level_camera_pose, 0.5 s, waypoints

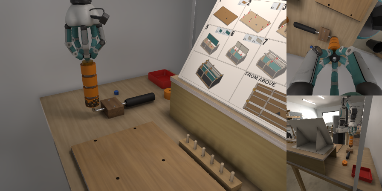R -176 227 729, 0 100 0, -100 0 10, 22, tips 0 -19 146, 19 -6 145, 12 16 145, -10 15 145, -17 -6 144. Base. Camera 455, 0 45 89, 100 0 0
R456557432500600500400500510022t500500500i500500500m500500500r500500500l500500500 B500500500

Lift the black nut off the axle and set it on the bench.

R455548433500600500400500509008t500517490i476504485m488477483r511481486l516511489
